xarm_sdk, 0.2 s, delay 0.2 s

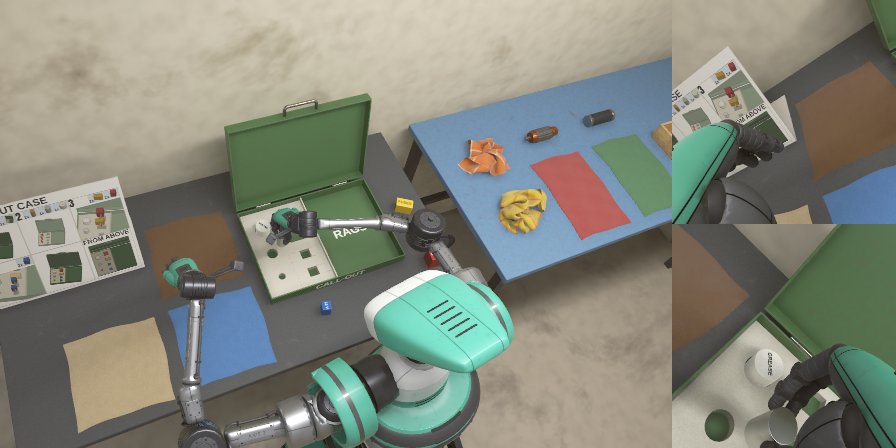R 596 37 107, -1 0 -100, 100 -1 -1, 24, tips 15 25 125, 24 63 125, 6 64 126, -10 43 56, -22 42 51. L 481 364 284, 0 -1 -100, -100 0 0, 96, tips 15 12 123, 21 -106 124, 4 -106 125, -13 -107 122, -28 -104 102. Base. Camera -191 549 1637, 41 -37 -83, -53 -84 12
right.set_servo_cartesian([596.3, 37.1, 106.6, -179.4, 0.1, 89.6])
right.set_gripper_position(211)
right.move_thumb(14.8, 24.7, 124.6)
right.move_index(23.7, 63.2, 125.3)
right.move_middle(5.8, 63.9, 125.8)
right.move_ring(-9.9, 42.7, 55.8)
right.move_little(-21.8, 41.7, 51.1)
left.set_servo_cartesian([481.4, 363.6, 283.8, -180.0, -0.5, -90.0])
left.set_gripper_position(850)
left.move_thumb(15.1, 12.0, 123.1)
left.move_index(21.1, -105.7, 124.2)
left.move_middle(4.0, -106.2, 125.3)
left.move_ring(-12.5, -106.9, 121.5)
left.move_little(-28.1, -104.4, 102.2)
base.move(0.0, 0.0, 0.0)

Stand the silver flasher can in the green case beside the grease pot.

right.set_servo_cartesian([597.7, 62.9, 78.7, -179.8, -0.4, 90.2])
right.set_gripper_position(82)
right.move_thumb(15.2, 38.6, 121.6)
right.move_index(22.8, 57.8, 123.7)
right.move_middle(5.7, 57.0, 123.0)
right.move_ring(-10.6, 42.3, 56.2)
right.move_little(-21.4, 41.7, 51.2)
left.set_servo_cartesian([481.2, 363.0, 284.1, -180.0, -0.6, -90.0])
base.move(-0.1, 0.1, 0.0)
